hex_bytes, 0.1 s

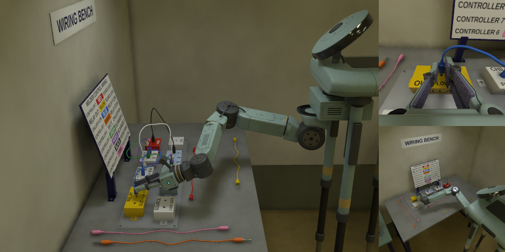R -208 793 1389, -93 35 6, 5 -3 100, 14. Base. Camera 877, -1 37 93, 100 3 0

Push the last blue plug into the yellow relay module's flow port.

7E87FF80A800800800FFF800800800
